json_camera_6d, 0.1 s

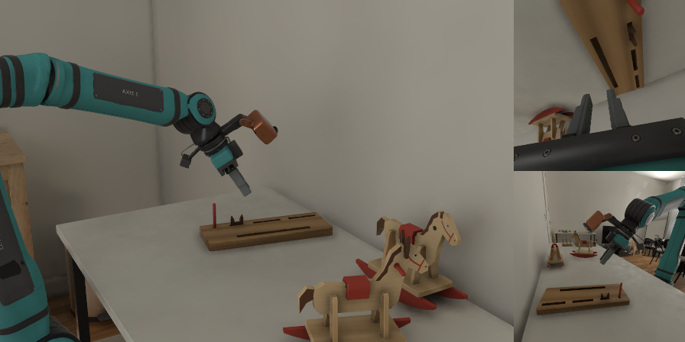R -30 42 1513, 53 78 32, -13 -30 94, 24. Camera 1410, 0 -95 -30
{"arm": {"position": [-0.030, 0.042, 1.513], "rotation": [-0.839, 0.542, 0.056, -0.131, -0.300, 0.945], "gripper": 0.024}}

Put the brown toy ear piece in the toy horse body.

{"arm": {"position": [-0.083, 0.049, 1.553], "rotation": [-0.813, 0.579, -0.061, -0.276, -0.291, 0.916], "gripper": 0.024}}
